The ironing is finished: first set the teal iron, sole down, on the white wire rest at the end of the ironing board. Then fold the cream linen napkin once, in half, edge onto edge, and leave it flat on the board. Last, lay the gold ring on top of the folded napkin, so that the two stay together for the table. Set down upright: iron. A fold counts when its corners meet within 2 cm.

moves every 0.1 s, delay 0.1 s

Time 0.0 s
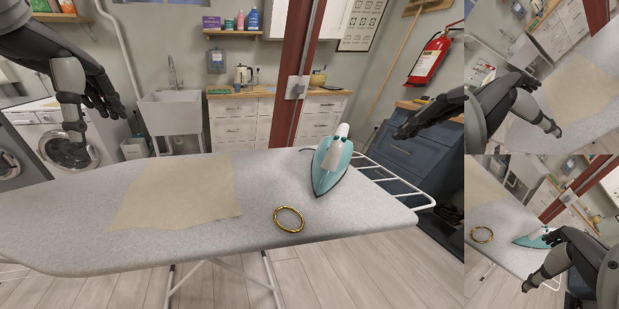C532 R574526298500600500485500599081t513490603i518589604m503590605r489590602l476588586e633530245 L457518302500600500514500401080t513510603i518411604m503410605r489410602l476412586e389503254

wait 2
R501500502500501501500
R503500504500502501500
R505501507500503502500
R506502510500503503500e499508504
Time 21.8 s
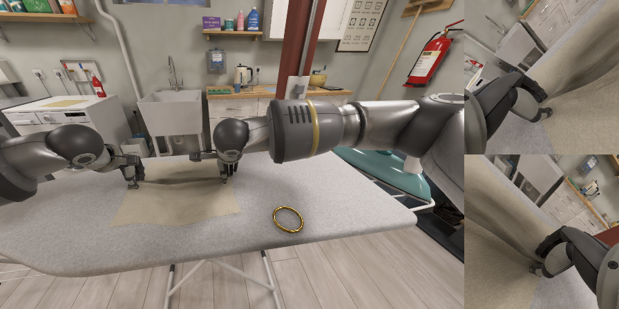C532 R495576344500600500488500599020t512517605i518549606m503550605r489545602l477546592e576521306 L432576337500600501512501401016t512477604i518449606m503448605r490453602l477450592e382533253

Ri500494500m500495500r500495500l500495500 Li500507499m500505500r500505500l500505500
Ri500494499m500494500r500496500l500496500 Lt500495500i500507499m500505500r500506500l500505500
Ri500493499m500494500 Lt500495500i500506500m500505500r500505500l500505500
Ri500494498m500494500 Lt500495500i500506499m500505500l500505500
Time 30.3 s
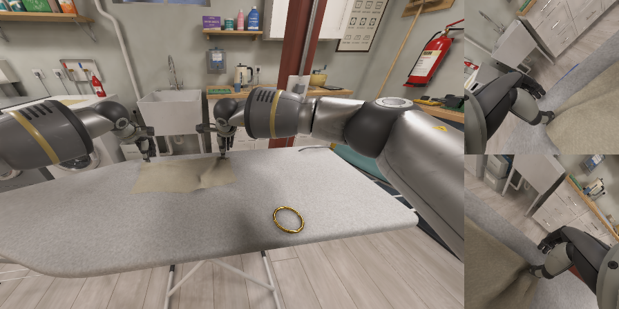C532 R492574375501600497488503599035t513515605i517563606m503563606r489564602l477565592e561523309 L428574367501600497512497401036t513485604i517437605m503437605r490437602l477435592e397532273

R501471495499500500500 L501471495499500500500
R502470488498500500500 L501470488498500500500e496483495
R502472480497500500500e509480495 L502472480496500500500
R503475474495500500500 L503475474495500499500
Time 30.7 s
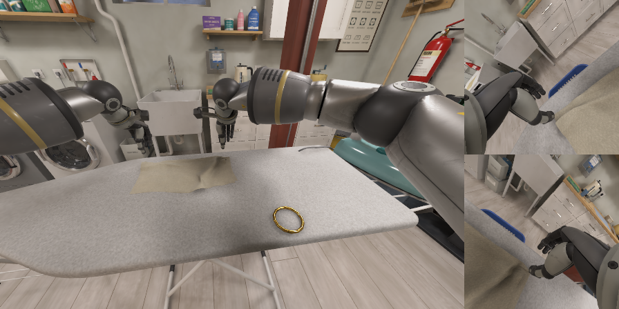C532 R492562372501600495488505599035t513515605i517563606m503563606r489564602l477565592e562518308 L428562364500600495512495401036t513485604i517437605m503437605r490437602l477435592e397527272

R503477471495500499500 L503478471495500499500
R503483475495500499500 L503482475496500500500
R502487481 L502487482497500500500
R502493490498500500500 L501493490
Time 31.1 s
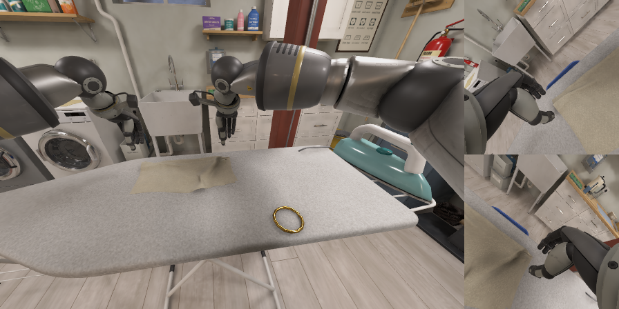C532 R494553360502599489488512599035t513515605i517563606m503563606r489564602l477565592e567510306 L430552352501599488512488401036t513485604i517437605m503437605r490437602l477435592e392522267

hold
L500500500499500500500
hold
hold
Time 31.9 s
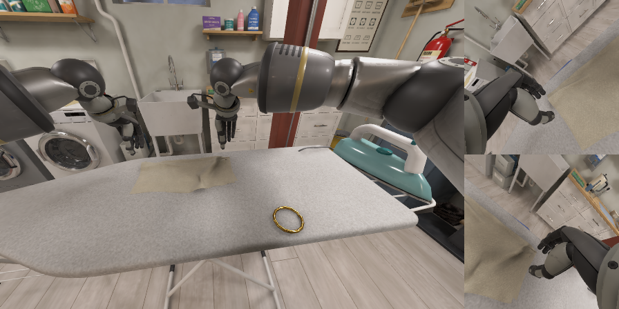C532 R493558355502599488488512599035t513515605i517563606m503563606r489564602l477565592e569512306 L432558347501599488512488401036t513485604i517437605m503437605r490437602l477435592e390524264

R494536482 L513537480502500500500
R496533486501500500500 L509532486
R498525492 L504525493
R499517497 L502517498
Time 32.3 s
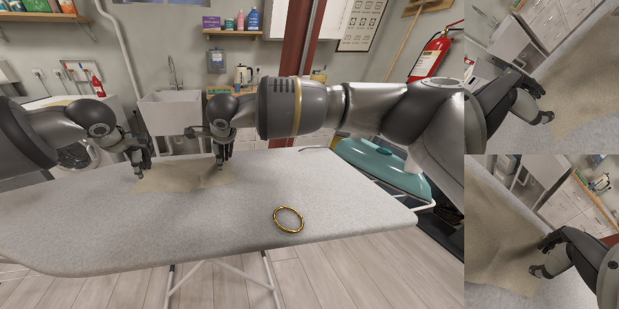C532 R491572349502599490488510599035t513515605i517563606m503563606r489564602l477565592e570517307 L436572341501599490512490401036t513485604i517437605m503437605r490437602l477435592e387529261

R500511499 L500510501
R502508500 L499506504
R505505502 L499504507
R507502502 L499501508
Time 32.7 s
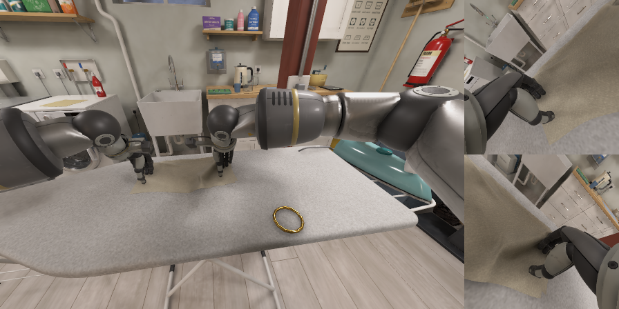C532 R492575350502599490488510599035t513515605i517563606m503563606r489564602l477565592e570519307 L436575342501599490512490401035t513485604i517438605m503437605r490437602l477435592e387531262

R506499502 L499501508
R505497502m501501500 L499500508
R503488502 L499492506i501498500
R501478502 L500482504
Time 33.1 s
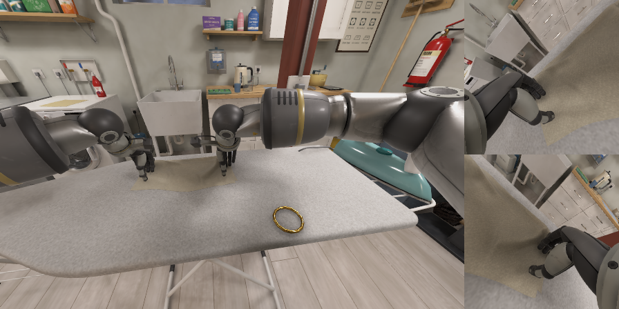C532 R494573350502599490488510599035t513515605i517563606m504563606r489564602l477565592e572518306 L436574345501599489512489401035t513485604i517437605m503437605r490437602l477435592e389531264

R499469505 L500469505i500499500e504484503
R499465509 L499463509e507481506
R499469512 L498466512
R499479510 L498475511
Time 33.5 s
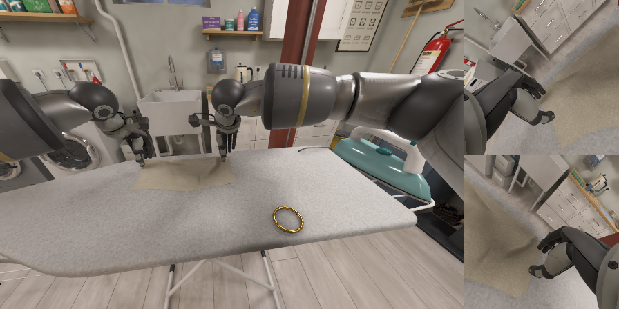C532 R494561354501599490488510599036t513515605i517563606m504563606r489564602l477565592e571514306 L435562349501599490512490401036t513485604i518436605m503437605r490437602l477435592e390526265

R498488506 L499486507
R499494502 L500494502
hold
hold
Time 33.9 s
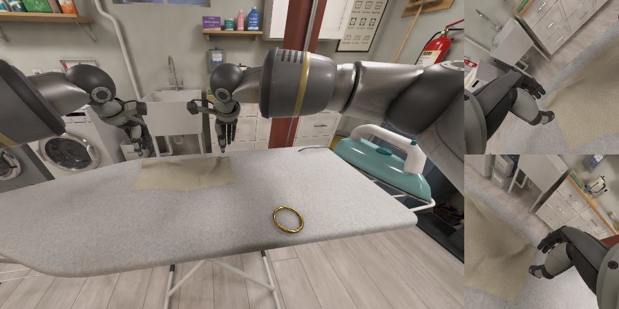C532 R494557355502599490488510599036t513515605i517563606m504563606r489564602l477565592e570512305 L435557351501599490512489401036t513485604i518436605m503437605r490437602l477435592e393523267

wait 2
Ri500501500
Rt500495501i500506501m500494497r500497499
Rt500487501i498515501m500481485r501483491l502490498
Rt500479500i496521499m501474468r502471475l504475488
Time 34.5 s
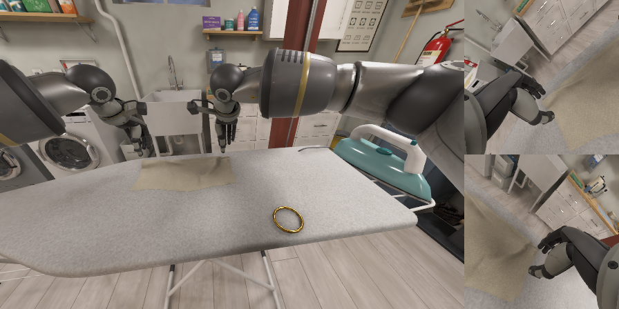C532 R494557355502599490488510599040t513511606i517570607m504556601r489559600l477563592e570512305 L435557351501599490512490401036t513485604i518436605m503437605r490437602l477435592e393523267

Rt500479498i496519497m501482466r502474460l506468470
Rm501491475r502486466l503479464
Rm501498487r501498479l501492471
Rm500499493l500500486
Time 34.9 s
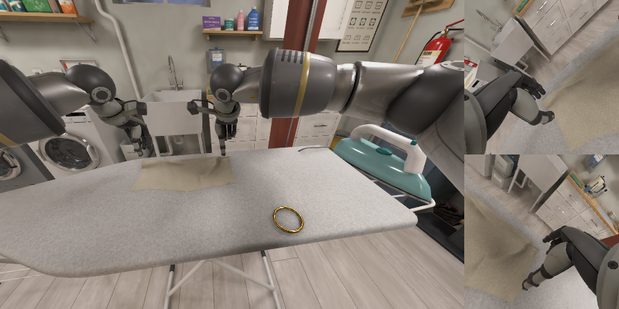C532 R494557355502599490488510599059t513491604i513588604m505537568r492533561l482532559e570512305 L435557351501599490512490401036t513485604i518436605m503437605r490437602l477435592e393523267

Rr500501496l500500495
Rt500503501i499498501
R505501495t500507501i499492500 L497498497
R512503488501500500500t500510498i499488496 L492494493
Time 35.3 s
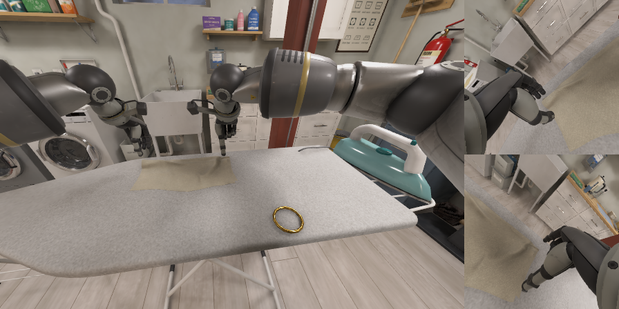C532 R494557355502599490488510599056t513493604i513586605m505536562r492534556l482532551e571512305 L435557350501599490512489401036t513485604i518436605m503437605r490437602l477435592e392523267

R522505478502500500500t500511492i500490493e528497491 L485488486
R530507468502500501500t500511488i500492490e538498486 L479484480
R536508462503500501500t500510488i500492490 L474481475
R538510460503500500500t501510492i501491493 L471479473
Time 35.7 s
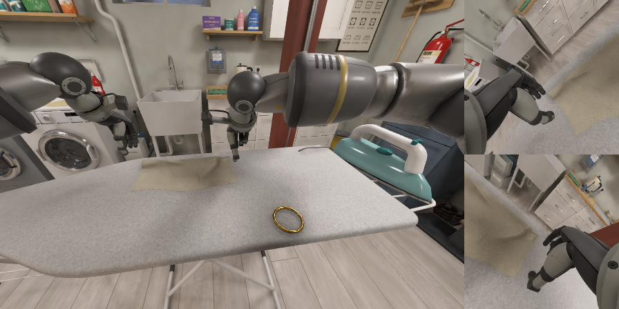C532 R504559345501600493488507599036t513506596i512573596m505536562r492534555l482532551e581511302 L428551344501599490512490401036t513485604i518436605m503437605r490437602l477435592e388522262

R539510460502500500500t501510497i501490497 L469479472
R539510460502500500500t501510499i501490500 L469479472e484495469
R538509461503500500500i501495500 L471479473
R536509461503500500500t500502499i500498499m500500499l501500499 L474480475
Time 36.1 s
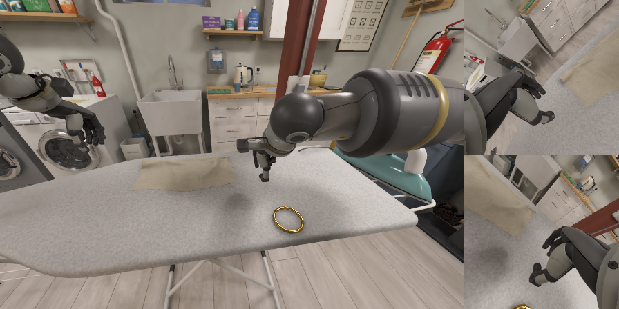C532 R521564328500600497488503599019t514518591i514561592m505536562r492534555l482532551e600514292 L415542332501599490512490401036t513485604i518436605m503437605r490437602l477435592e381521249

R530508468t499495500i500498500m501500500 L479485480
R522507477501500500500t500498500i500496500 L484490486
R513503487t500502500m500500501e512502486 L491494492
L496498497
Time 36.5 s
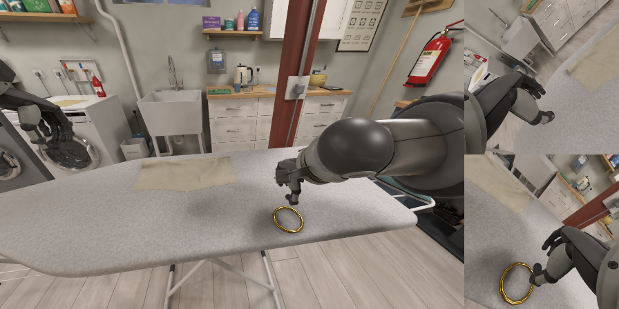C532 R533567315500600501488499599017t514517591i514557592m506536562r492534555l483532550e615519279 L406536324501599490512490401036t513485604i518436605m503437605r490437602l477435592e377520239

R501500500t501505500
Rt500502499i500497499m500500499
Rt500499500i500499500m500501500
R500504499t500501500i500501500
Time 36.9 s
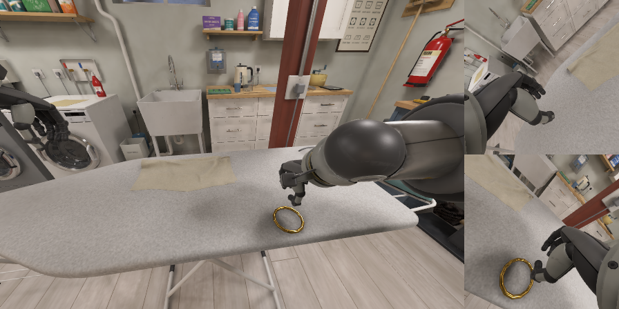C532 R533566315500600501488499599012t514521590i515555591m505536562r492534555l483532550e615519278 L406536324501599490512490401036t513485604i518436605m503437605r490437602l477435592e377520239

R500512499t500502499i500498499m500500499 L500500500
R500519499t501507498i501494497m500500497r500500498l500500498
R501523499t501500500i500499500m500499500r499500500l500501500
R501523499t500499501i499503501m500500501r500500501l500500501
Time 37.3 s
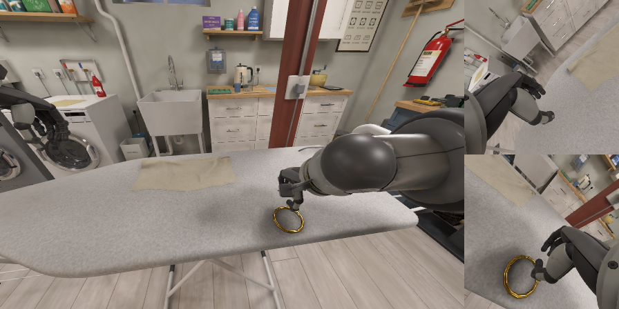C532 R534573314500600501488500599007t514525589i515552590m505537560r492534554l482533549e616522279 L406536324501599490512489401036t513485604i518436605m503437605r490437602l477435592e377520239

R500518499i499504502
R500513500
R500509500
R500506500
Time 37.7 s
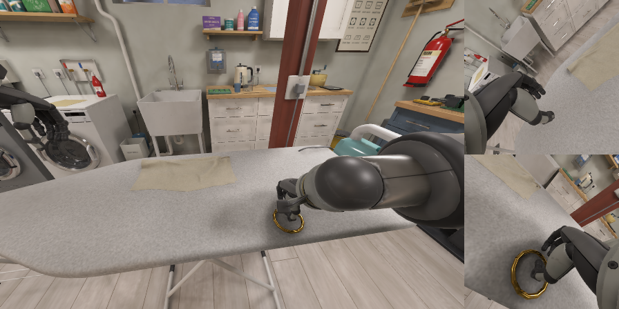C532 R534580314500600501488499599012t514522590i514556591m505537562r492534556l482532550e615525280 L406536324501599490512490401036t513485604i518436605m503437605r490437602l477435592e377520239

hold
hold
hold
Rt500504501i500497501
Ri500496501
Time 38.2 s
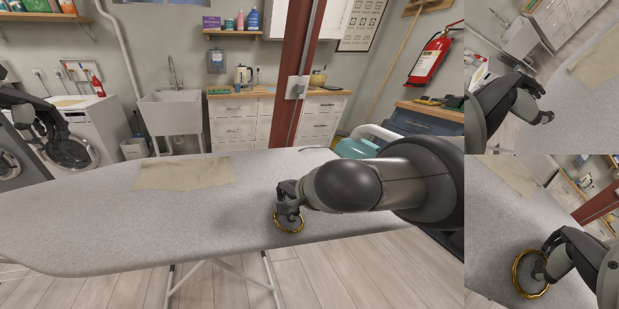C532 R534580314500600501488499599011t514523590i514556591m505537562r492534556l482532550e615525280 L406536324501599490512489401036t513485604i518436605m503437605r490437602l477435592e377520239

hold
Rt501503500i501495500
Ri501495500
hold
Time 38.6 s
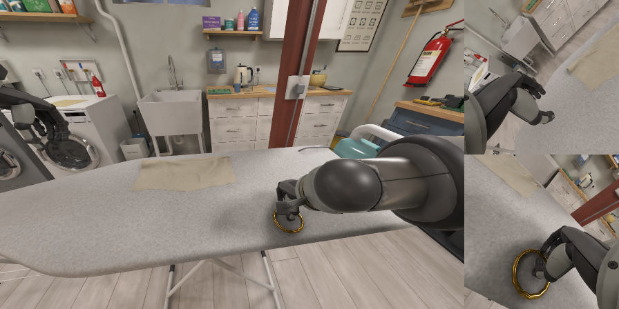C532 R534580314500600501488499599004t514527590i515550591m505537562r492534556l482532550e615525280 L406536324501599490512489401036t513485604i518436605m503437605r490437602l477435592e377520239

Rt500502500i500496501
Ri500496501
Rt500503501i500496501
Rt500504500i500496500
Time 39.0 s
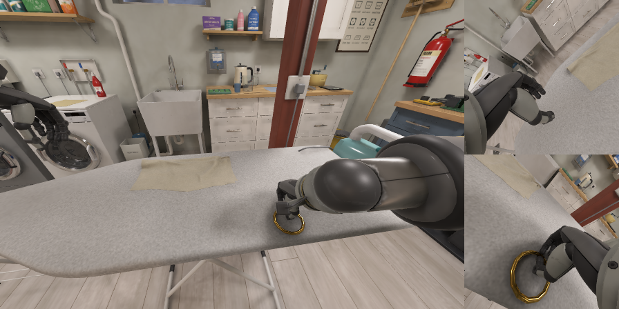C532 R534580314500600501488499599000t514529590i516546591m505537562r492534556l482532550e615525280 L406536324501599490512490401036t513485604i518436605m503437605r490437602l477435592e377520239

Rt500499500i500500501
Rt500502499i500498499m500500499r500500499l500501499
Rt501503498i501497498m500500497r500500497l500500498
hold
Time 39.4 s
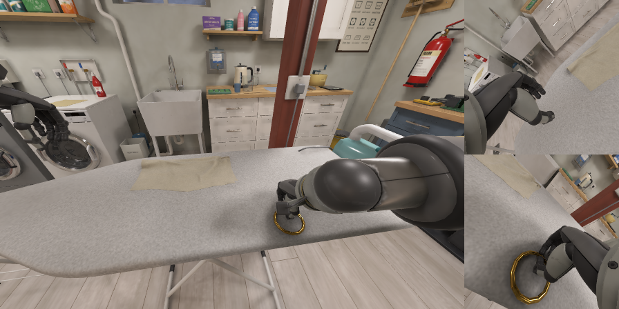C532 R534580314500600501488499599000t514529590i516545591m505537561r492534555l482533549e615525280 L406536324501599490512489401036t513485604i518436605m503437605r490437602l477435592e377520239

Rt501504499i501497499m500500497l501500498
Rm500500497r500500498l501500498
hold
hold
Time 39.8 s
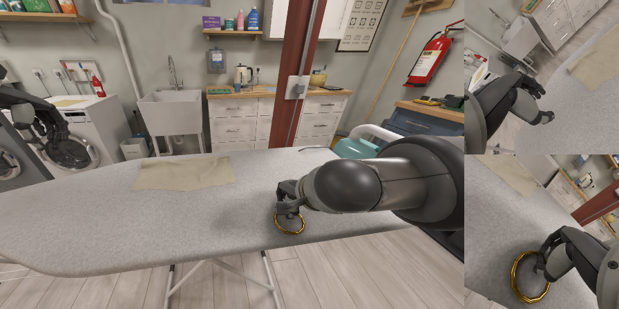C532 R534580314500600501488499599000t515530590i517545591m505537557r492534552l483533547e615525280 L406536324501599490512490401036t513485604i518436605m503437605r490437602l477435592e377520239

R500497500m500500498r500500498l500500498
R500492500
R500488500i500496498m500500498r500500498
R500487500e500490498
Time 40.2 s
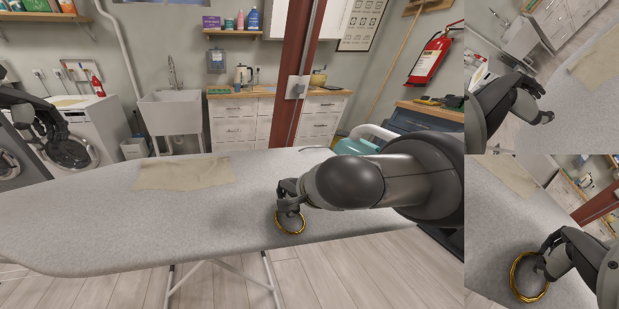C532 R534578314500600501488499599000t515530590i517545591m505537555r492534550l482533545e615525280 L406536323501599490512489401036t513485604i518436605m503437605r490437602l477435592e377520239

R500482500
R497477502
R486476508t500504498i501496498m500501499r499501499l500501499
R474479516
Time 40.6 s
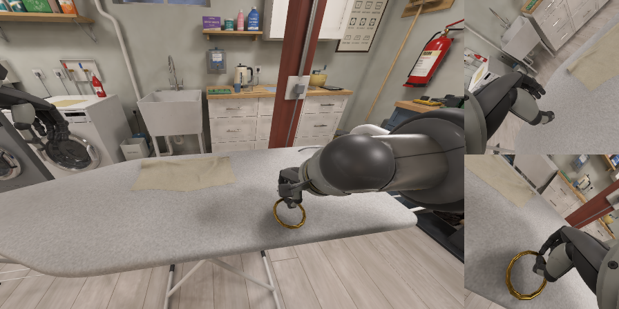C532 R531568316500600501488499599000t515530590i516545591m505537554r492534550l482533545e613519281 L406536324501599490512490401036t513485604i518436605m503437605r490437602l477435592e376520239

R464487522
R460495525e460488532
R457499527e457490531
R457499527e455494528
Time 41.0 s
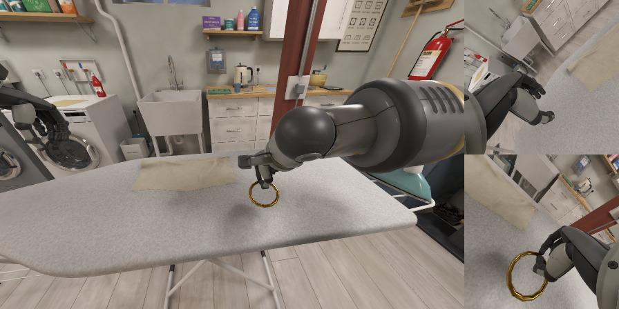C532 R517565324500600500488500599000t515530590i516545591m505538554r491534549l482534544e602515291 L406536324501599490512490401036t513485604i518436605m503437605r490437602l477435592e377520239

R456500527e457496524
R457499527
R457499526
R457500526
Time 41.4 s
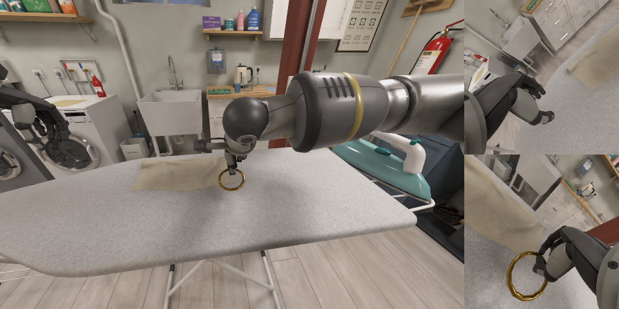C532 R498565336500600500488500599000t515530590i516545591m505538554r491534549l482534544e583513302 L406536324501599490512490401036t513485604i518436605m503437605r490437602l477435592e377520239

R457500527
R457498527
R457497526
R458500526
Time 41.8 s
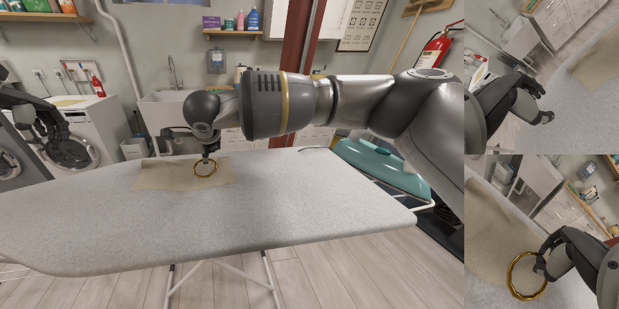C532 R480564347500600500488500599000t515530590i516545591m505538554r491534549l482534544e563514307 L406536324501599490512490401036t513485604i518436605m503437605r490437602l477435592e377520239

R462507524
R468514520
R480522513
R491525506
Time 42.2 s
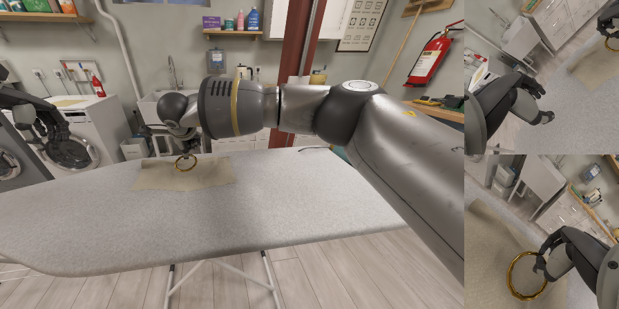C532 R464569357500600500488500599000t515530590i516545591m505538554r491534549l482534544e543519309 L406536324501599490512490401036t513485604i518436605m503437605r490437602l477435592e377520239

R498522502
R499516501
R500512500
R500510500
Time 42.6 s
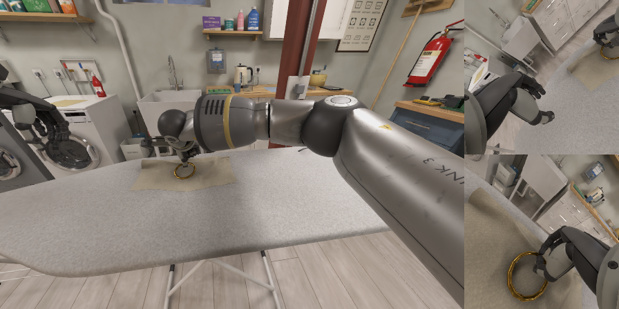C532 R463577358500600501488499599000t515530590i516545592m505538554r491534549l482534544e541523309 L406536324501599490512490401036t513485604i518436605m503437605r490437602l477435592e377520239

R500507500
R500503500
hold
hold
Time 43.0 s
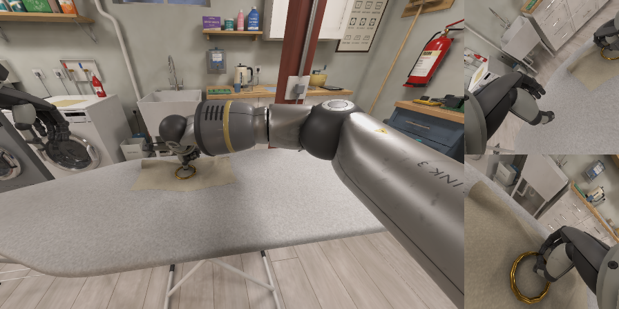C532 R463579358500600501488499599000t515530590i516545592m505538554r491534549l482534544e541524309 L406536324501599490512490401036t513485604i518436605m503437605r490437602l477435592e377520239

Rt500503499r500501499l500501500
Rt500501500i500499500r500501500l500501500
Rt500499500i500501500r500499500l500499500
Rr500499500l500499500
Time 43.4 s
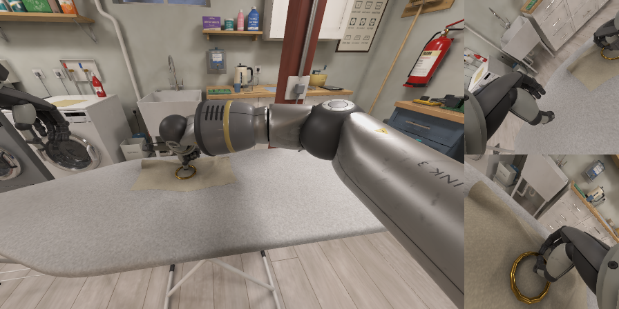C532 R463579358500600501488499599000t515530590i516545592m505538554r491535549l482535544e541524309 L406536324501599490512489401036t513485604i518436605m503437605r490437602l477435592e377520239

Rt500499500i500501500
Rt500497500i499505500m500499503r500500502l500500501
Rt500493501i499508500m500500505l500500503
Rt500493501i499509499m500500505r500501504
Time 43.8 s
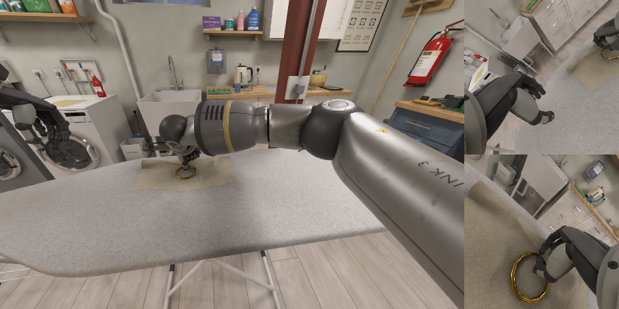C532 R463579358500600501488499599004t514527590i516550592m505537556r491534550l481533545e541524309 L406536324501599490512489401036t513485604i518436605m503437605r490437602l477435592e377520239

Rt500496500i499506500m500500505r500500503
Rm500499504r500500503l501500501
Rl501500501
Rr500500502
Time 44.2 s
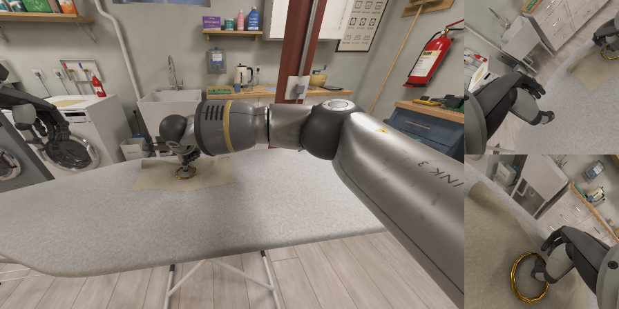C532 R463579358500600501488499599010t514523590i515556592m505536562r492534554l482533548e541524309 L406536324501599490512490401036t513485604i518436605m503437605r490437602l477435592e377520239

R500499500m500500501l500500501
R500494500l500500501
R500488500r500500501l500500501
R500483500l500500501
R501479499
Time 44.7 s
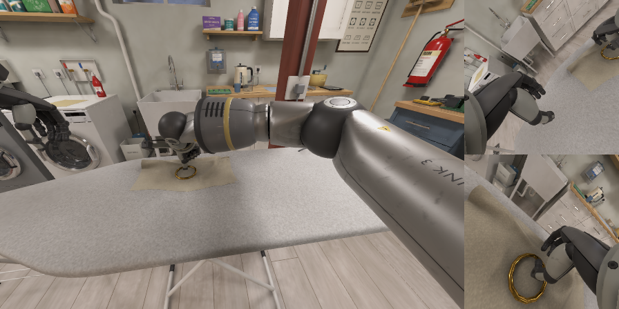C532 R463575358500600501488499599011t514523590i515556592m505536562r492534555l482533549e542522309 L406536324501599490512490401036t513485604i518436605m503437605r490437602l477435592e377520239

R507469498
R514461496
R525459493
R534462490e536475495
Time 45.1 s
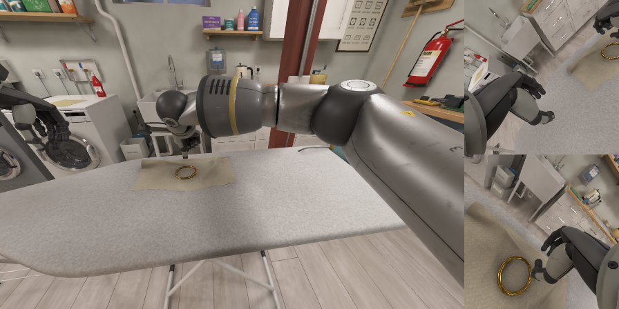C532 R467562356500600501488499599011t514523590i515556592m505536562r492534555l482533549e548514308 L406536324501599490512490401036t513485604i518436605m503437605r490437602l477435592e377520239

R539465489
R538468490
R530475492
R520483494
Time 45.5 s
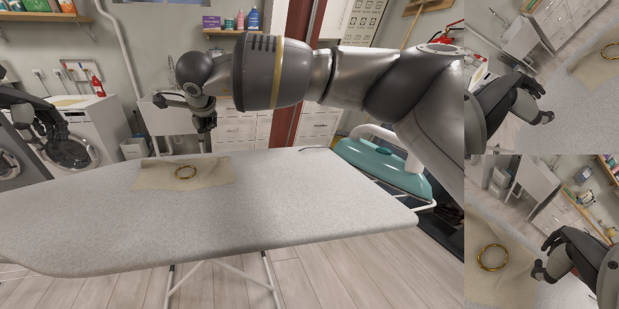C532 R483546352500600501488499599011t514523590i515556592m505536562r492534555l482533549e564505305 L406536323501599490512490401036t513485604i518436605m503437605r490437602l477435592e377520239

R510492497
hold
hold
hold
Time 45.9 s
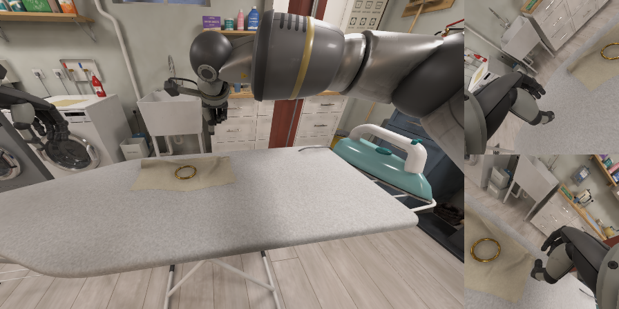C532 R487543351500600501488499599011t514523590i515556592m505536562r492534555l482533549e567505304 L406536323501599490512489401036t513485604i518436605m503437605r490437602l477435592e377520239

hold
hold
hold
hold
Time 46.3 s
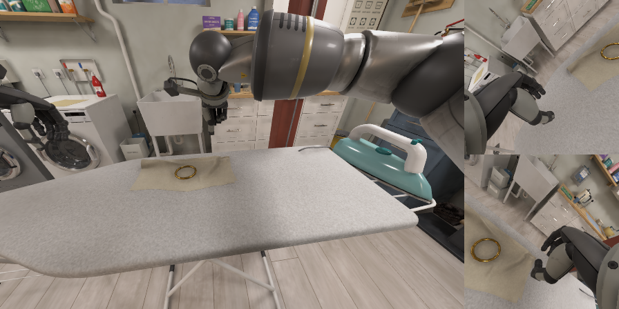C532 R487543351500600501488499599011t514523590i515556592m505536562r492534555l482533549e566505304 L406536323501599490512490401036t513485604i518436605m503437605r490437602l477435592e377520239

R500500500
hold
hold
hold
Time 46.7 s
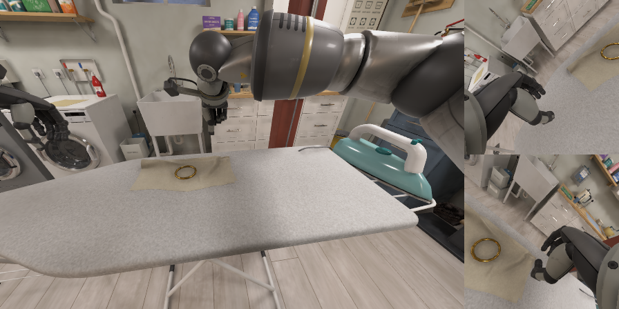C532 R487543351500600501488499599011t514523590i515556592m505536562r492534555l482533549e566505304 L406536323501599490512490401036t513485604i518436605m503437605r490437602l477435592e377520239

done
